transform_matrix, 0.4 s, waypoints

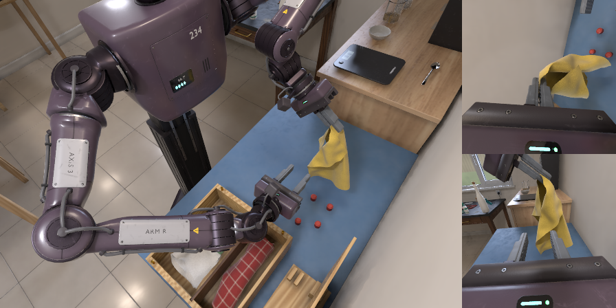R 442 61 252, -10 98 -17, 100 10 0, 40. L 452 193 334, 79 10 -60, -60 -8 -80, 2. Base. Camera 651 -292 901, -48 34 -80, 69 72 -10
right matrix: -0.017 0.995 -0.095 0.442 0.167 0.097 0.981 0.061 0.986 0.000 -0.168 0.252; gripper: 0.040
left matrix: 0.133 -0.599 0.790 0.452 -0.991 -0.084 0.103 0.193 0.005 -0.796 -0.605 0.334; gripper: 0.002
base: 0.000 0.000 0.000

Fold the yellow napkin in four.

right matrix: -0.019 0.995 -0.094 0.442 0.173 0.096 0.980 0.060 0.985 0.002 -0.174 0.252
left matrix: 0.135 -0.599 0.789 0.452 -0.991 -0.084 0.105 0.193 0.003 -0.796 -0.605 0.335; gripper: 0.000
base: 0.000 0.000 0.001
